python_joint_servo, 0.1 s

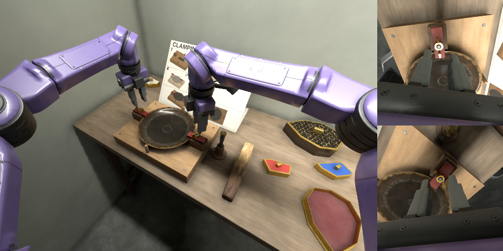R joints 115 14 76 79 80 107 97, 523 -12 156, 1 -1 -100, -94 -34 0, 30. L joints 115 25 64 57 81 107 38, 642 219 156, 3 1 -100, 70 -71 2, 30. Torso joints 634. Base. Head 3 46. Camera 132 5 551, 70 3 -72, 5 -100 0
right.servo_j([2.003, 0.251, 1.331, 1.373, 1.394, 1.873, 1.691])
right.gripper.move(0.030)
left.servo_j([2.002, 0.438, 1.112, 1.001, 1.415, 1.872, 0.656])
left.gripper.move(0.030)
torso.move(0.634)
base.move(0.000, 0.000, 0.000)
head.move(0.049, 0.800)

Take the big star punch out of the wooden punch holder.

right.servo_j([2.057, 0.365, 1.288, 1.513, 1.332, 1.830, 1.566])
left.servo_j([2.060, 0.519, 1.156, 1.333, 1.332, 1.701, 0.897])
